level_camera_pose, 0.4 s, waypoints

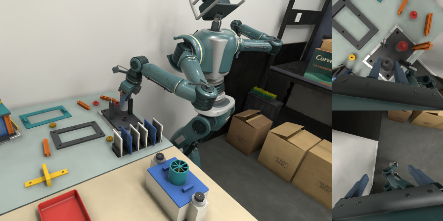R 506 396 1618, 0 100 0, 88 0 -48, 110. L -145 489 912, -32 94 13, 39 1 92, 33. Base. Camera 613, 5 49 87, 99 -11 0
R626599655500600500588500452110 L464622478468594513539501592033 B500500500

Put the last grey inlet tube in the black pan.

L465631479468594513539501592000
